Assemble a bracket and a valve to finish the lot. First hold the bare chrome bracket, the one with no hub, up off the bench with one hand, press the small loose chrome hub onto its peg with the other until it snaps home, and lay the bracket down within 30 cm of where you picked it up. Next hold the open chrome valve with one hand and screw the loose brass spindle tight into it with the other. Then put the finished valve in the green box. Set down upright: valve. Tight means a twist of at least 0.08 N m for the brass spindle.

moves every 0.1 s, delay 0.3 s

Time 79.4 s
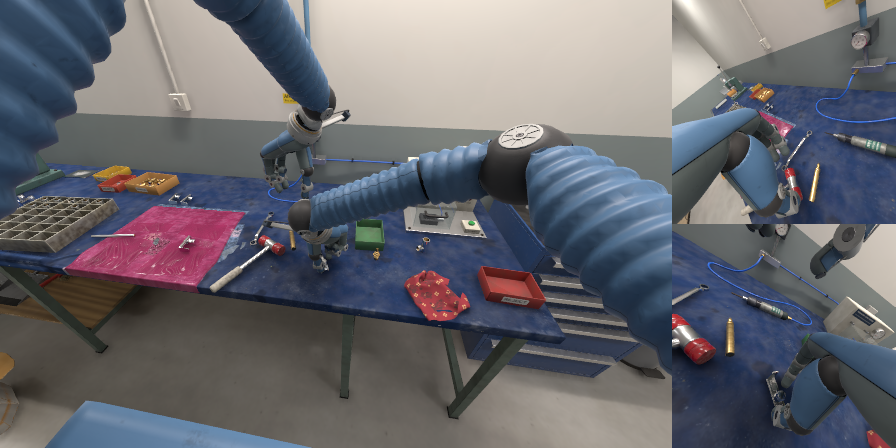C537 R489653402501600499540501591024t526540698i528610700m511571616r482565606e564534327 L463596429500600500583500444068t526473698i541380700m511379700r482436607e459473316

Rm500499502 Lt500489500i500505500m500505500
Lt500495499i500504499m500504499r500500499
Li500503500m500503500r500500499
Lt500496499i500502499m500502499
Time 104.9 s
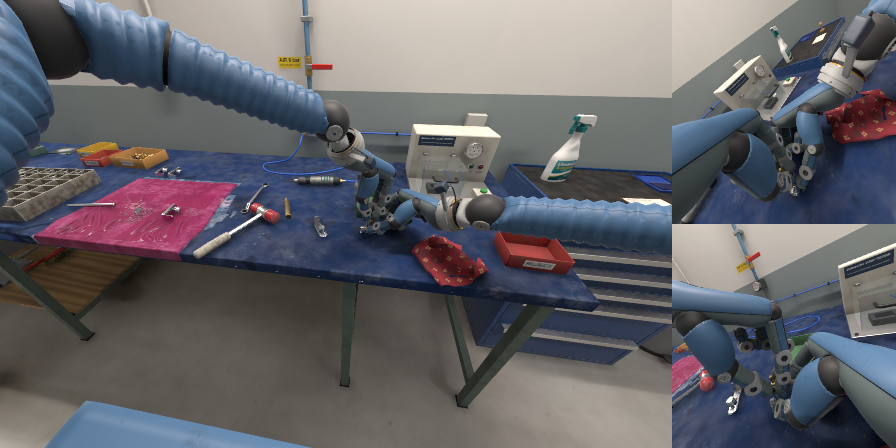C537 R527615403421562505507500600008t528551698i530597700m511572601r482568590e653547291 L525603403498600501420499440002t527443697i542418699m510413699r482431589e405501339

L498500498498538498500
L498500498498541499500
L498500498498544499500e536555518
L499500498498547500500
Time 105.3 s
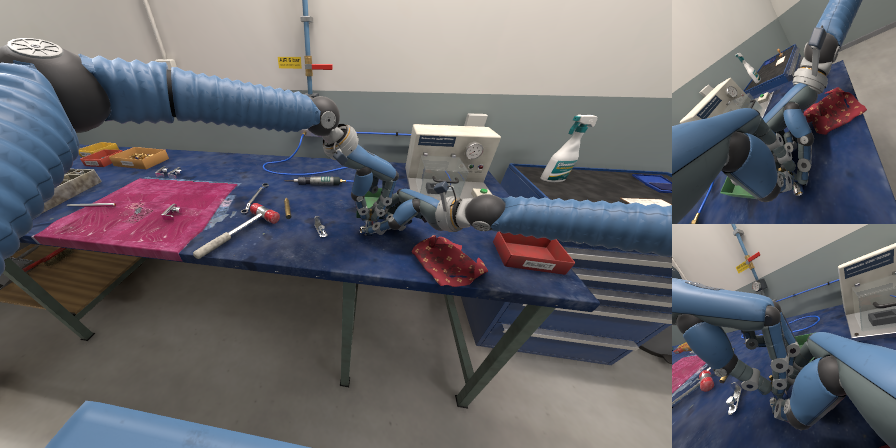C537 R527615403421562505507500600008t528551698i530597700m511572601r482568590e653548291 L525603403499600501405499468002t527443698i542418699m510413699r482431589e401514343

L499500498498549500500
L499500498499550500500
L499500497499546501500
L499500497499539501500
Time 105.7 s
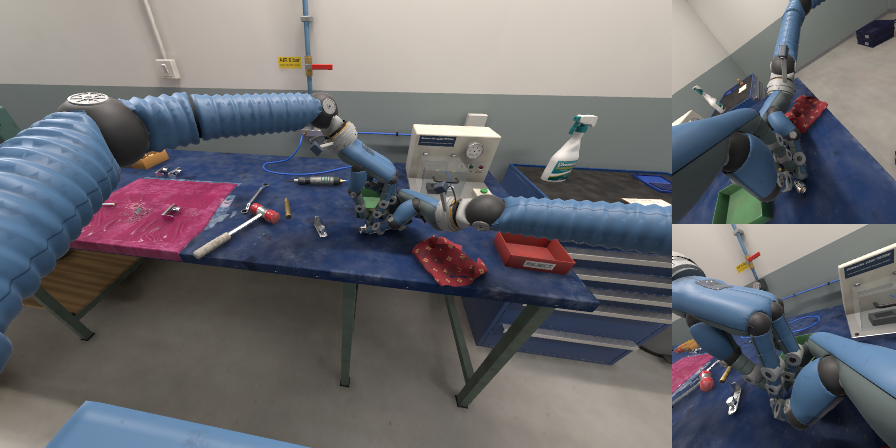C537 R527615403422562505507500600008t528551698i530597700m511572601r482568590e653548291 L524603403500600501402500520002t527443697i542418699m510413699r482431589e412532349

L499500496499527502500
hold
hold
Rt502518495
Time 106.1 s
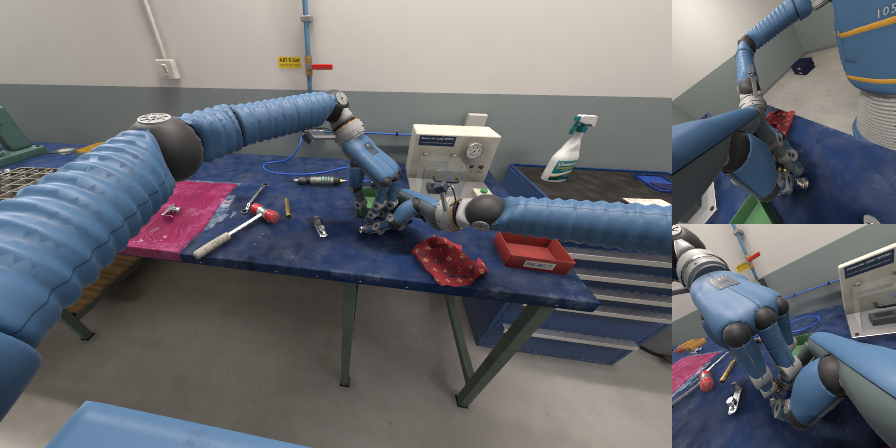C537 R527615403421562505507500600008t528551698i530597700m511572601r482568590e653548291 L524603403502600500423502563002t527443697i542418699m510413699r482431589e432536350

hold
hold
Lt501489497i499505498m500505498
Lt500498500i500501500m500501500
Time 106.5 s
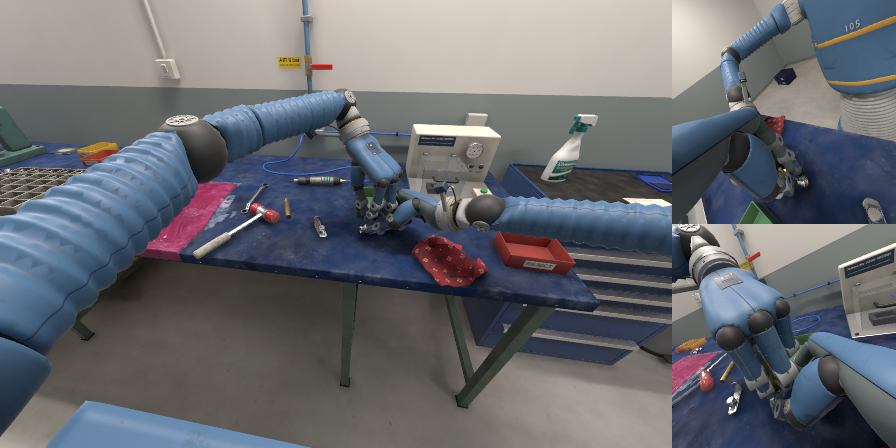C537 R527615403421562505507500600008t528551698i530597700m511572601r482568590e653548291 L524603403501600499428501570002t527443697i542418699m510413699r482431589e436536350

Lt500501500i500499500m500499500
L499500497500500500500t500502500i500497500m500497500
Lt500503499i500495500m500495500
Lt500505499i501488501m500491500r500501503
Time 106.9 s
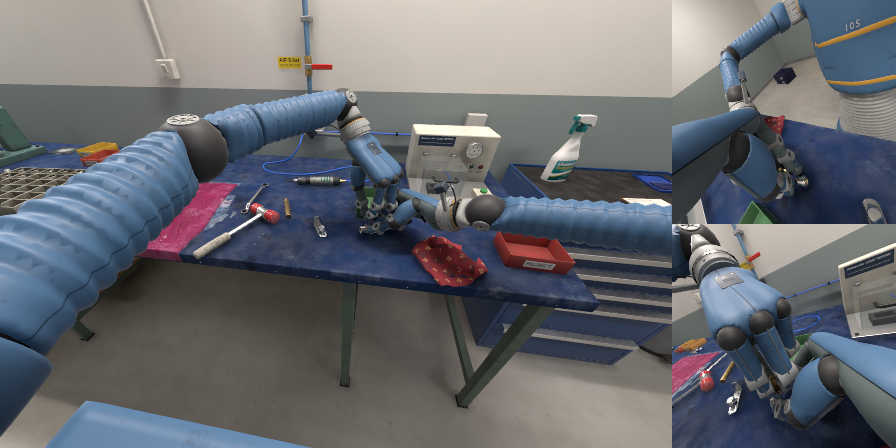C537 R527615403421562505507500600008t528551698i530597700m511572601r482568590e653548291 L524603403500600500428500570003t526445698i542417700m510414699r482431589e436536350

L498500498t500512500i500489499m501484501r500502508
Lt500510500i500485500m501483501r500502508
Lt500503500i499490500m501484501r500501509
Lt500497501i500494501m502487502r500502508
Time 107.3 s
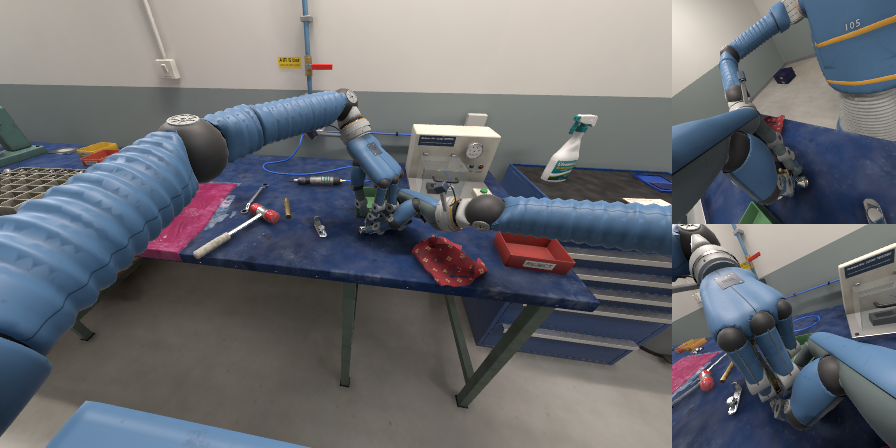C537 R527615403421561505507500600008t528551698i530597700m511572601r482568590e653548291 L524603403500600500428500570015t526450697i542409700m510408698r482432591e436536350

Lt500496501m502489502r500502507
hold
L501496495
L501494495r500500501
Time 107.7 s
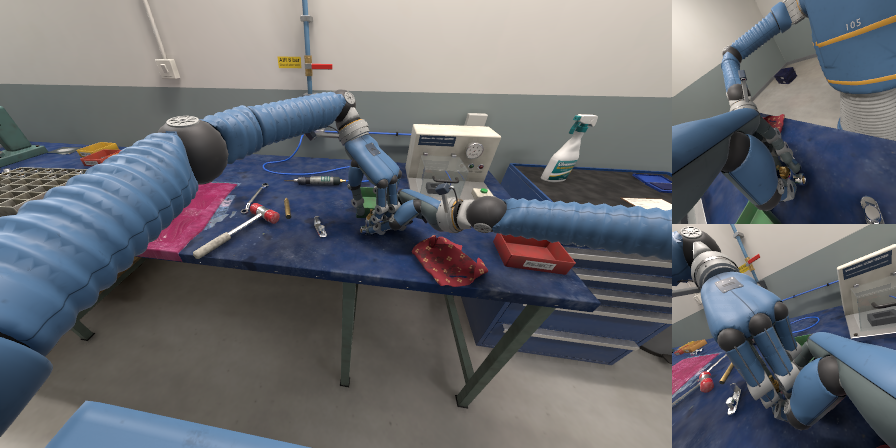C537 R527615403421561507507499600008t528551698i530597700m511572601r482568590e654550290 L523604403500600499427501569033t526455698i542397700m511396699r482435603e436537350

L501491495501499501500
L501489496501492501500m500496502e496500500
L501488497501485501500
L501490498501479500500m499499501
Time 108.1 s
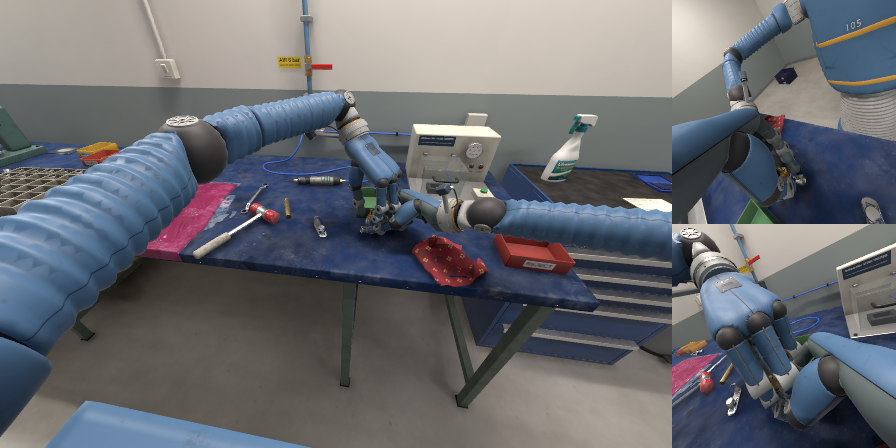C537 R527615403421560507507499600008t528551698i530597700m511572601r482568590e654550290 L523603403501600499428501569032t526453698i542397700m512393699r482435606e436536350

L500493499500473500500m499501500
L499496499500463500500m499502500
L499498499500454499500m499503499
L498497498500450498500m500503499
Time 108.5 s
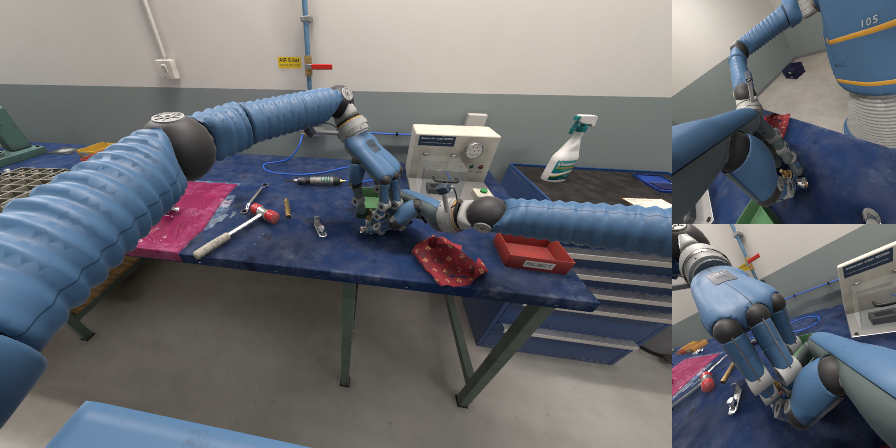C537 R527615403420560505507500600008t528551698i530597700m511572601r482568590e653548290 L524600403499600500418499557033t526453698i542397700m512392701r482435606e426534350

L498496498501451497500m500503499e449462485
L498496498501454496500
L498497498501457497500m500502500
L498497499500460497500
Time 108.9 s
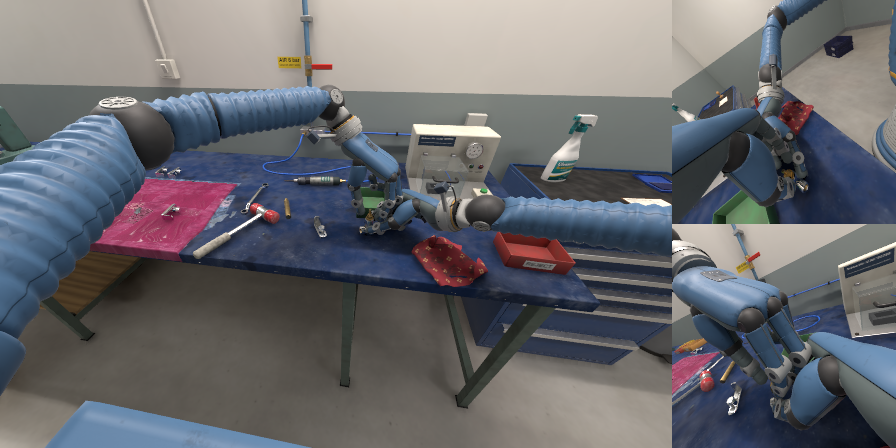C537 R527615403421561505507500600008t528551698i530597700m511572601r482568590e653547291 L524601403497600500402497521032t526453698i542397700m511394700r482435606e412528348

L498497499501462498500m500501500
L498497501501464499500e518445480
L498498500501466500500m499498500
L498498500501468500500
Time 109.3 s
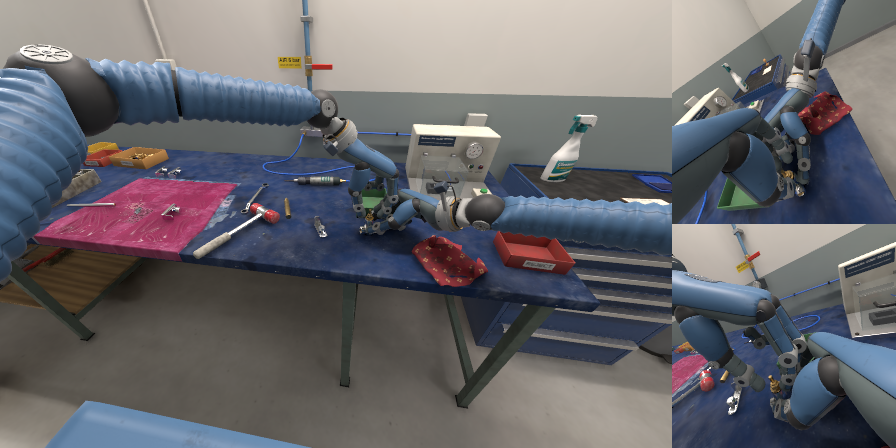C537 R527615403421561505507501600008t528551698i530597700m511572601r482568590e653547291 L525600402499600499404499472030t526453698i542397700m512398700r482435606e402512342

L499498499500469500500e544451478
L499497499501469501500e552454477
L499497499500467501500
L499498499501466502500
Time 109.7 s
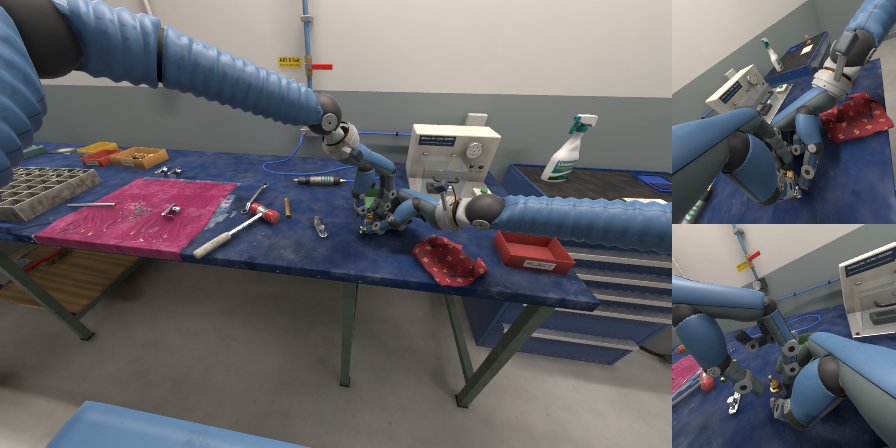C537 R527615403421561505507501600008t528551698i530597700m511572601r482568590e653547291 L525600403501600499424500435030t526453698i542397700m511397699r482435606e412487332

L499498499501463502500e569468473
L499498499501458502500
L498498499501452502500
L498498500501446502500e583497478
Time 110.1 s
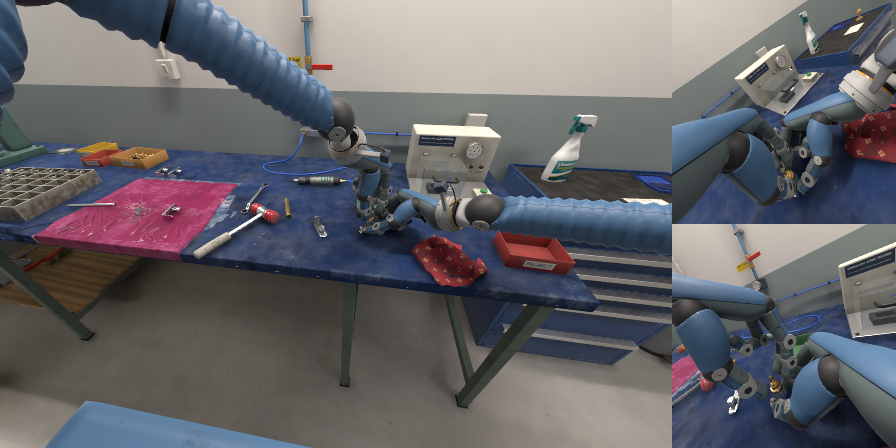C537 R527615403421562505507500600008t528551698i530597700m511572601r482568590e653547291 L524600403502600499451500413030t526453698i542397700m511397699r482435606e429474323

L499498500501441502500
L499498499501437502500e580523492
L500499498500436502500
L500499496500436502500e570547508
